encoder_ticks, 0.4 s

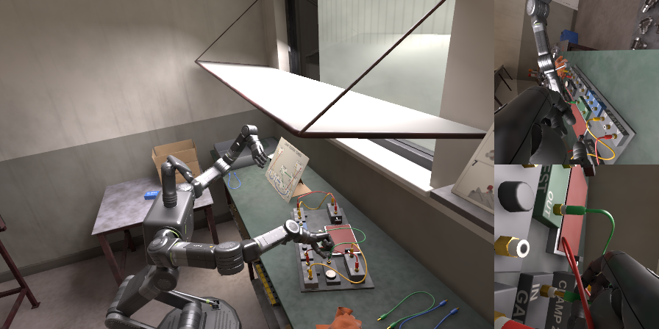R joints 113 28 -112 77 51 -43 10, 748 -176 80, 54 -49 -68, 67 74 0, 1, tips 15 36 106, 18 57 109, 7 46 62, -10 44 56, -22 42 51. L joints 96 60 -36 82 113 -102 -77, 506 346 282, 52 -11 -85, 20 98 0, 14, tips 17 -27 106, 17 -67 108, 6 -43 74, -10 -40 67, -21 -39 60. Torso joints 174. Base. Camera 532 -1189 1025, -7 90 -42, 99 2 -13
3335,2366,774,2919,2623,1562,2166,1,15,36,106,18,57,109,7,46,62,-10,44,56,-22,42,51,3146,2729,1633,2980,3337,890,1169,14,17,-27,106,17,-67,108,6,-43,74,-10,-40,67,-21,-39,60,174,0,0,2048

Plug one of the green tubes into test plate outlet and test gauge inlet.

3334,2367,773,2924,2622,1560,2170,0,20,57,92,23,35,93,7,46,62,-10,43,56,-22,42,51,3147,2729,1633,2980,3337,889,1169,14,17,-26,107,17,-67,108,6,-43,75,-11,-40,67,-21,-39,59,174,0,0,2048
